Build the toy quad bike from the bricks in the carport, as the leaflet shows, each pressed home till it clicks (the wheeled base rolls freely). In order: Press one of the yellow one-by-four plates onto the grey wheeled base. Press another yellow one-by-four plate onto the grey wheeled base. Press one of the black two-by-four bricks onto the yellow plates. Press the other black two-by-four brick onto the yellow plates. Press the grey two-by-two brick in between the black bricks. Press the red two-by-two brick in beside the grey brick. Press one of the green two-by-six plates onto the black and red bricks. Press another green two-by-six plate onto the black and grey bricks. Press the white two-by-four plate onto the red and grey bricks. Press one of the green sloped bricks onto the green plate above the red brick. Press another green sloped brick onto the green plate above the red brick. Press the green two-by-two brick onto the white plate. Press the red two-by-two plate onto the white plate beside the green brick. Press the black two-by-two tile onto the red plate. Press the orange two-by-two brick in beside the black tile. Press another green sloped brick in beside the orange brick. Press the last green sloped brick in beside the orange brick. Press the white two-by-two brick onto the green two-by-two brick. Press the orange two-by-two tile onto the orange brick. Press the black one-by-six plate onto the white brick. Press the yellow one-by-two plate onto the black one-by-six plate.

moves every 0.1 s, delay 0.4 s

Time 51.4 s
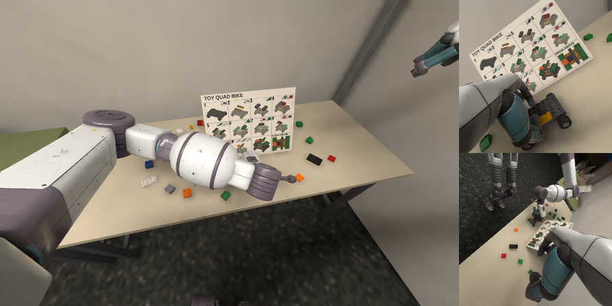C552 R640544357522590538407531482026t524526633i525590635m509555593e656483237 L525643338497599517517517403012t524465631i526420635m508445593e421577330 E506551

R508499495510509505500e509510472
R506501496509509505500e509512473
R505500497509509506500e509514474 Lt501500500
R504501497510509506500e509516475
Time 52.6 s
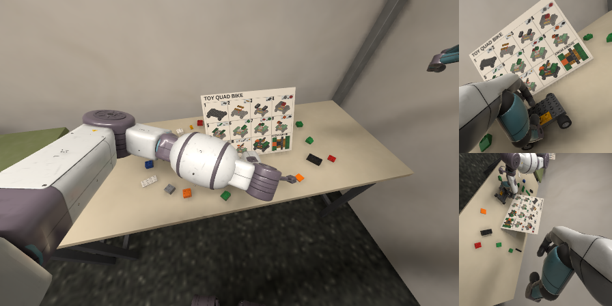C552 R648543353524576560405507529026t524526633i525590635m509555593e666496206 L525643338497599517517517403011t524464630i526420635m508445593e421577330 E506551

R504511491498507508500e505521489 Lt500500501
R504512491497506509500e504519491
R503513492496506509500e504520493
R501515493496506509500e504522495 Lt500500501
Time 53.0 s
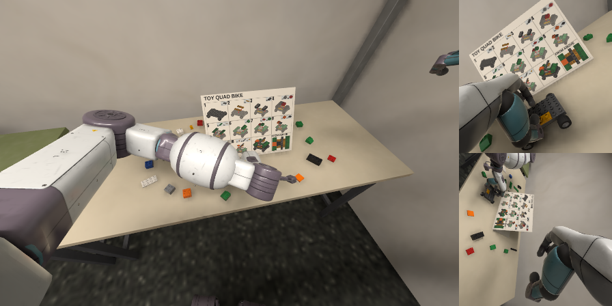C552 R649546350521577560408494539026t524526633i525590635m509555593e669504199 L525643338497599517517517403010t524464631i526420635m508445593e421577330 E506551

R499514494496505508500e504522496
R497514495495505508500e503518498
R495514496495505508500e503519501
R493514498495504508500e503520502 Lt500501502
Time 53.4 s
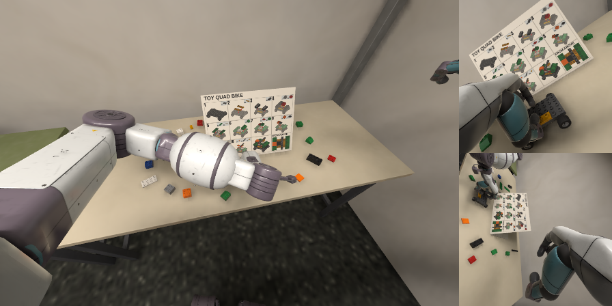C552 R650551346516582555414485548026t524526633i525590635m509555593e671513195 L525643338497599517517517403010t524463631i526420635m508445593e421577330 E506551

R491513500495503508500e503520504
R490513501495503508500e503520506
R488512502495503507500e502517508
R487511503495503507500e503518508 Lt501502501
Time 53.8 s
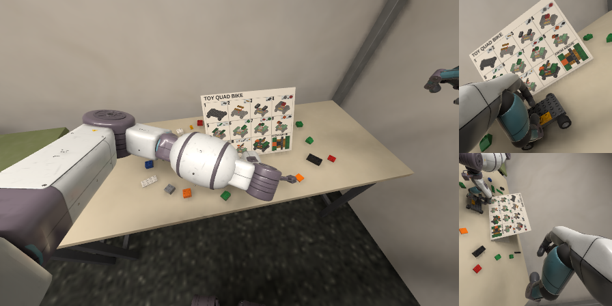C552 R649557344510586549419478555026t524526633i525590635m509555593e672521194 L525643338497599517517517403010t524463631i526420635m508445593e421577330 E506551

R485512503494503507500e502517510
R483507506495503507500e502515511 Lt501503502
R481512506494502506500 Lt500502502
R482507506495502505500
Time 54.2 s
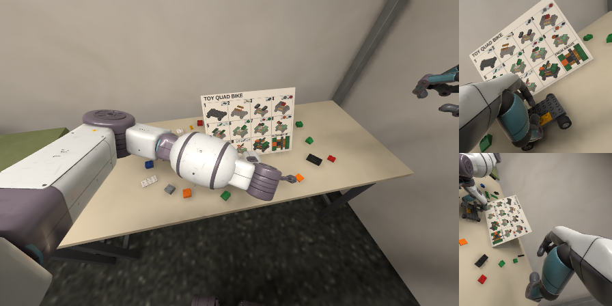C552 R644562343503590543424474560026t524526633i525590635m509555593e673528196 L525643338497599517517517403009t524462632i526420635m508445593e421577330 E506551

R481506507495502505500
R481506507495501505500
R481505507495501505500e500507515 Le500500500
R481503508495501504500e501504515 Lt500503502
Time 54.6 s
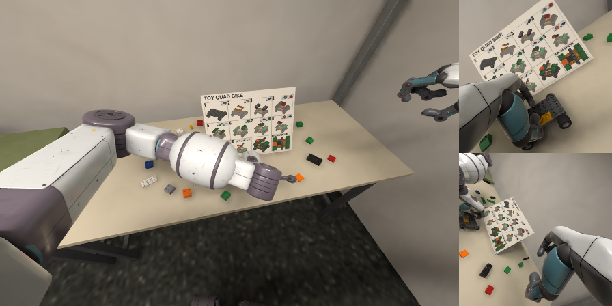C552 R637566345496593536429472565026t524526633i525590635m509555593e674535200 L525643338497599517517517403010t524463632i526420635m508445593e421577330 E506551

R478501508495502504500e500502517
R474502509494502504500e500504520
R477501509495501503500e499503520
R480501508495501502500e500501516 Lt500504502
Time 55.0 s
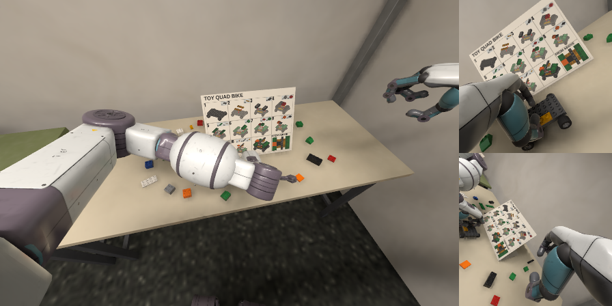C552 R630568347491595530432472568026t524526633i525590635m509555593e674540206 L525643338497599517517517403010t524463632i526420635m508445593e421577330 E506551

R481499507495501501500e499499517
R481498507496501501500e499498516
R481498507496501501500e499496515
R482498506496502501500e498495517
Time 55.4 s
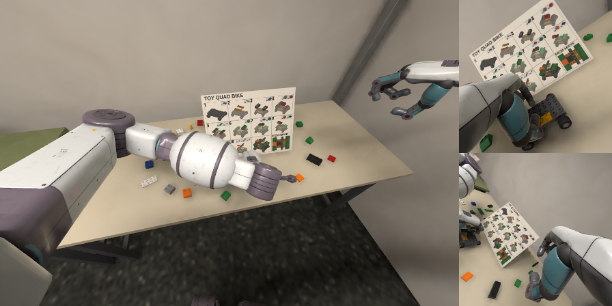C552 R621569350486596523435474571026t524526633i525590635m509554593e674541213 L525643338497599517517517403010t524463633i526420635m508445593e421577330 E506551

R483497506496502500500e498495516
R484497506496502500500e498495515
R485496506496502499500e498492515
R486496505497502499500e498492513
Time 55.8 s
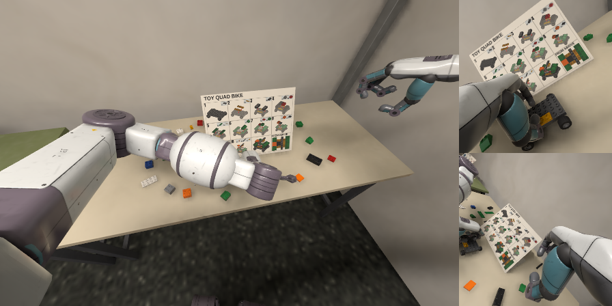C552 R613568353485597517437478574026t524526633i525590635m509555593e673540220 L525643338497599517517517403010t524463632i526420635m508445593e421577330 E506551

R486495505497502499500e498493512
R487495504497502499500e498492511 Lt500504501
R488495505497502499500e498490511
R489496504497502498500e498489511
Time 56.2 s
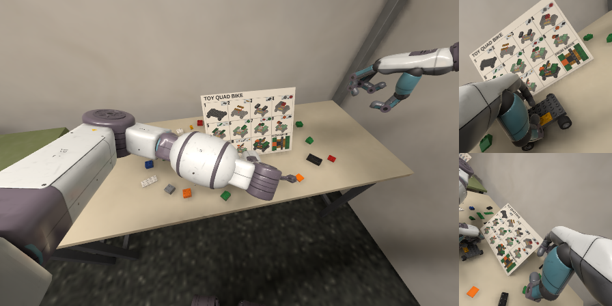C552 R606567355486598512439483577026t524526633i525590635m509555593e673537226 L525643338497599517517517403010t524463632i526420635m508445593e421577330 E506551

R490496504498502498500e497490512
R490495503498502498500e498491510 Lt500503502
R491495503498502498500e498491509
R493495503498503498500e497490508 Lt500502501e501499500
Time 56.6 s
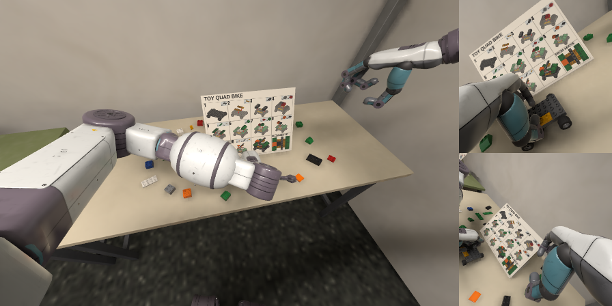C552 R601565356488599508441487580026t524526633i525590635m509555593e672534231 L525643338497599517517517403011t524464632i526420635m508445593e421577330 E506551

R493495503498503498500e497489507
R494496502498502498500e497489507
R494495502499502498500e497489506 Lt500503501
R495495502499502498500e498490504
